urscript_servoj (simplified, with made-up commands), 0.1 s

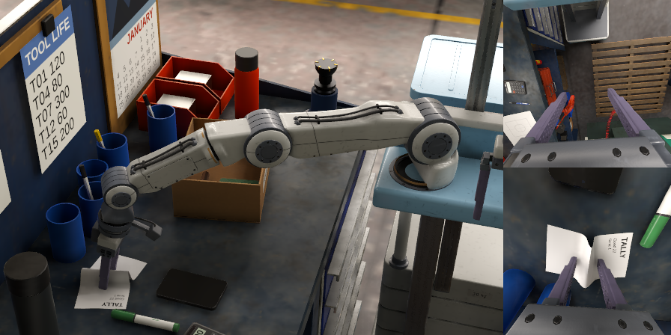R joints 63 80 33 -5 57 25, 560 -780 16, 1 -20 -98, 100 7 0, 40. L joints -33 11 86 0 83 33, 609 -30 384, 0 0 -100, 0 100 0, 80. Torso joints 822. Camera 1718 -129 1223, -78 -23 -58, -28 96 0
right: servoj([1.1030, 1.3975, 0.5690, -0.0933, 0.9902, 0.4400])
right: rq_move(128)
left: servoj([-0.5774, 0.1950, 1.4972, 0.0013, 1.4481, 0.5763])
left: rq_move(0)
set_torso([0.822])

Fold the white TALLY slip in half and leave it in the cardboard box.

right: servoj([1.1023, 1.3776, 0.5937, -0.0958, 0.9814, 0.4425])
right: rq_move(160)
